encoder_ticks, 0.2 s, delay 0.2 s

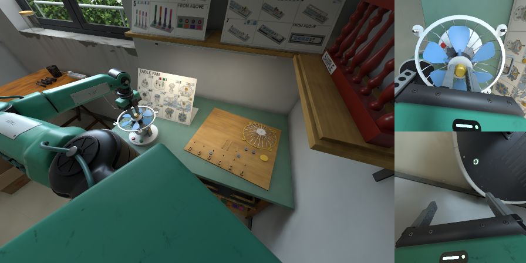R joints -52 10 -5 78 8 -26 44, -81 -305 435, 0 1 -100, 64 77 1, 110. L joints 101 118 -107 105 -97 84 94, 263 706 957, 0 0 -100, 97 26 0, 25. Torso joints 684. Base. Head 46 49. Camera 104 58 1473, 46 47 -75, 72 -70 0
1460,2166,1994,2940,2136,1752,2544,110,3203,3386,826,3245,944,3008,3114,25,684,0,0,2048,2570,2601

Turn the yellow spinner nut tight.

1463,2166,1993,2935,2137,1754,2544,110,3180,3380,836,3244,953,2998,2520,0,685,0,0,2048,2569,2601
